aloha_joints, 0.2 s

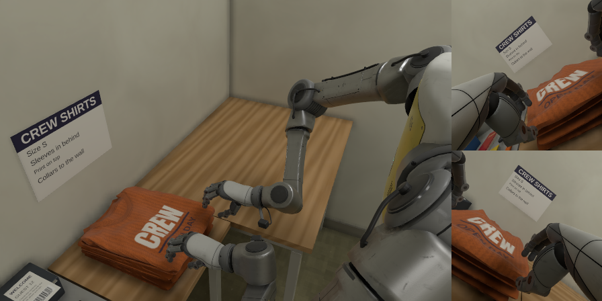R joints 55 36 -114 106 -28 -88 128, 564 -77 114, 57 4 -82, 82 5 57, 39, tips 14 23 134, 25 78 136, 7 79 135, -11 79 131. L joints 31 39 -87 106 -40 -83 109, 550 119 113, 57 4 -82, -82 -6 -57, 39, tips 14 -23 134, 25 -78 135, 6 -79 135, -12 -78 132. Torso joints 855. Base. Camera 190 588 854, 37 -74 -56, -90 -45 0
[0.538, 0.675, -1.512, 1.852, -0.696, -1.441, 1.899, 0.37, 0.014, -0.023, 0.134, 0.025, -0.078, 0.135, 0.006, -0.079, 0.135, -0.012, -0.078, 0.132, 0.965, 0.631, -1.997, 1.842, -0.492, -1.528, 2.237, 0.38, 0.014, 0.023, 0.134, 0.025, 0.078, 0.136, 0.007, 0.079, 0.135, -0.011, 0.079, 0.131, 0.855, 0.000, 0.000, 0.000]

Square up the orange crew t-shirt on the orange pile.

[0.552, 0.691, -1.497, 1.926, -0.650, -1.472, 1.845, 0.37, 0.014, -0.024, 0.134, 0.025, -0.078, 0.135, 0.006, -0.078, 0.135, -0.012, -0.078, 0.132, 0.992, 0.656, -1.985, 1.914, -0.455, -1.542, 2.205, 0.38, 0.014, 0.023, 0.134, 0.024, 0.079, 0.136, 0.007, 0.079, 0.135, -0.011, 0.079, 0.132, 0.855, 0.000, 0.000, 0.000]
